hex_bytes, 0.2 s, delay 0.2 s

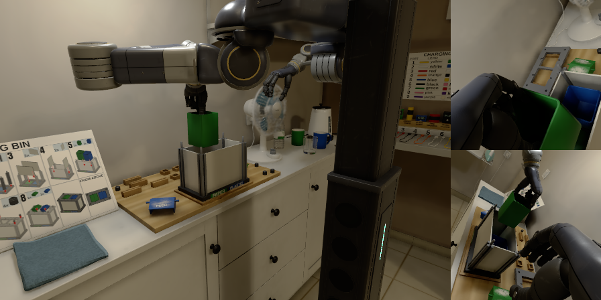R 206 94 1132, -28 95 -14, -85 -31 -42, 42, tips 15 18 124, 21 75 125, 4 75 125, -12 76 122, -28 78 110. L -85 147 954, 2 100 6, 10 6 -99, 39, tips 12 -10 125, 20 -84 127, 6 -44 74, -10 -40 66, -21 -39 59. Base. Camera 449, -1 27 96, 100 2 0

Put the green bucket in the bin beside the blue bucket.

8008008008008008008EF8008008008008008008008008008008008008008008007F880D9498158217FE53A800800800800800800800800800800800800800800800800800800
